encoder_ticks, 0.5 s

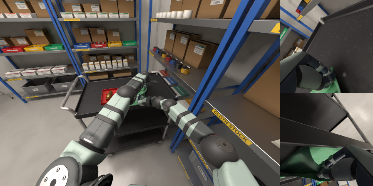R joints 88 -16 88 48 25 -10 145, 572 309 902, 72 69 -11, -59 52 -62, 0, tips 12 34 106, 19 42 105, 5 41 106, -11 38 102. L joints 104 8 -10 30 3 -36 14, 749 356 868, 4 1 -100, -91 -42 -4, 0, tips 11 -38 103, 18 -40 105, 2 -38 105, -11 -39 103. Torso joints 615. Head 32 39. Camera 129 47 1359, 66 41 -63, 52 -85 0
3048,1863,3050,2595,2336,1937,3698,0,12,34,106,19,42,105,5,41,106,-11,38,102,3236,2140,1932,2386,2085,1636,2209,0,11,-38,103,18,-40,105,2,-38,105,-11,-39,103,615,2407,2491

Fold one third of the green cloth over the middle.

3047,1865,3050,2598,2336,1939,3697,0,15,59,95,16,29,100,4,33,102,-11,39,102,3291,2132,1925,2457,2092,1671,2203,0,15,-55,95,16,-29,100,4,-32,102,-11,-39,103,615,2407,2491
